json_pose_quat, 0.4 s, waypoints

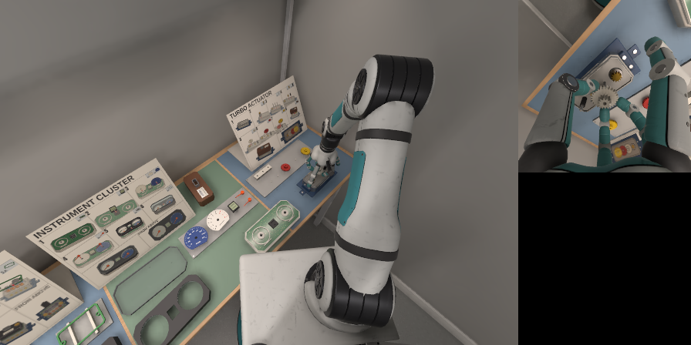R 556 -134 952, 0 -1 -100, 84 54 0, 40, tips 0 -27 146, 89 -29 145, 16 23 146, -17 23 146, -91 -30 145. Camera 14 179 1763, 56 -5 -83, -9 -100 0
{"arm": {"position": [0.556, -0.134, 0.952], "rotation": [0.003, 0.477, 0.879, -0.003], "gripper": 0.040, "thumb": [0.000, -0.027, 0.146], "index": [0.089, -0.029, 0.145], "middle": [0.016, 0.023, 0.146], "ring": [-0.017, 0.023, 0.146], "little": [-0.091, -0.030, 0.145]}}

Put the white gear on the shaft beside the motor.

{"arm": {"position": [0.556, -0.134, 0.947], "gripper": 0.026, "thumb": [0.000, -0.020, 0.143], "index": [0.090, -0.029, 0.145], "middle": [0.012, 0.018, 0.144], "ring": [-0.012, 0.017, 0.143]}}
